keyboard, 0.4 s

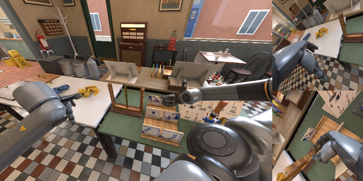R 197 457 495, -77 37 51, 56 78 28, 29, tips 17 24 124, 26 70 125, 6 69 124, -15 70 121. L -321 365 291, 0 100 0, 53 0 -85, 96, tips 17 13 122, 29 -106 123, 6 -107 125, -18 -107 121. Base. Head -32 38. Camera 726, 0 61 79, 100 0 0

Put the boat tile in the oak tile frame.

R> d23 f23 s12 i6 q20 l21
